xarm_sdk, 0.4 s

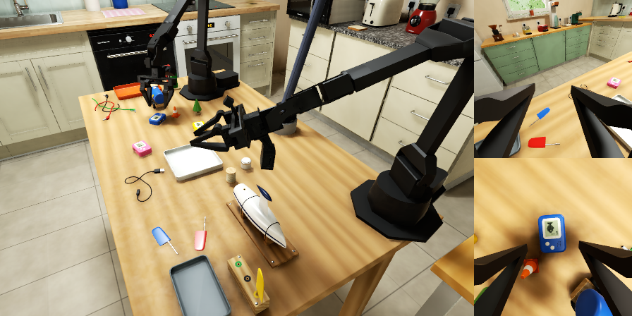R 333 -352 62, 21 18 -96, 55 -83 -4, 66. L 465 195 237, 76 -54 -36, -62 -77 -15, 46. Camera 700 632 553, -49 -64 -60, -79 61 0
right.set_servo_cartesian([333.3, -351.7, 61.8, -177.6, -15.9, 33.0])
right.set_gripper_position(850)
left.set_servo_cartesian([465.1, 194.5, 237.0, -156.9, -67.2, -60.3])
left.set_gripper_position(592)

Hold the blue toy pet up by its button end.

right.set_servo_cartesian([334.4, -351.9, 55.7, -179.4, -15.0, 33.8])
left.set_servo_cartesian([486.9, 149.8, 220.3, -166.9, -63.5, -50.2])
